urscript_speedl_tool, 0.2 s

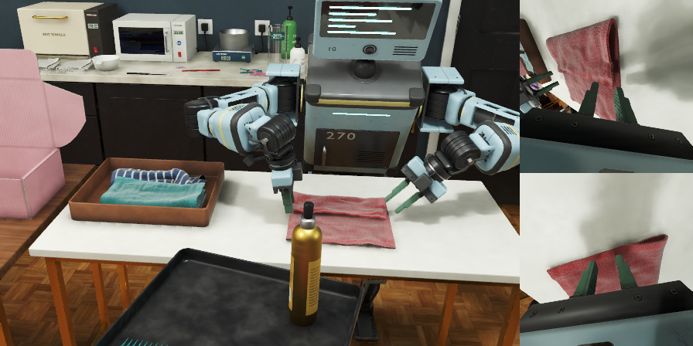R 80 629 1150, 19 97 13, 11 -15 98, 32. L 348 626 1149, -66 75 7, 66 62 -42, 28. Base. Camera 1477, 0 43 90, 100 -1 0

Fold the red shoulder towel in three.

speedl(in_tool([-0.007, -0.027, -0.043, 0.09, 0.07, 0.00]), a=5) # right
rq_move(181) # right
speedl(in_tool([-0.042, -0.016, -0.055, -0.05, 0.06, 0.11]), a=5) # left
rq_move(191) # left
set_base([0.000, 0.000, 0.00])
